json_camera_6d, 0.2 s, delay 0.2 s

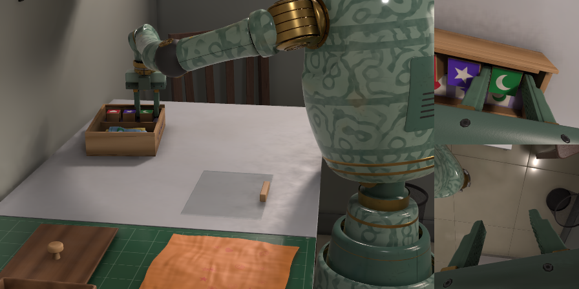R 433 -253 2233, 0 94 33, -22 -33 92, 58. L -201 -95 2080, 1 94 35, 100 0 -3, 41. Base. Camera 650, 0 -94 -33
{"right": {"position": [0.433, -0.253, 2.233], "rotation": [-0.976, 0.073, -0.206, -0.219, -0.326, 0.920], "gripper": 0.058}, "left": {"position": [-0.201, -0.095, 2.080], "rotation": [0.029, -0.345, 0.938, 1.000, 0.005, -0.029], "gripper": 0.041}, "base": [0.000, 0.000, 0.000]}

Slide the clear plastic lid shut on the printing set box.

{"right": {"position": [0.433, -0.254, 2.233], "rotation": [-0.976, 0.073, -0.205, -0.218, -0.325, 0.920], "gripper": 0.058}, "left": {"position": [-0.198, -0.126, 2.058], "rotation": [0.064, -0.343, 0.937, 0.998, 0.016, -0.062], "gripper": 0.041}, "base": [0.000, 0.000, 0.000]}
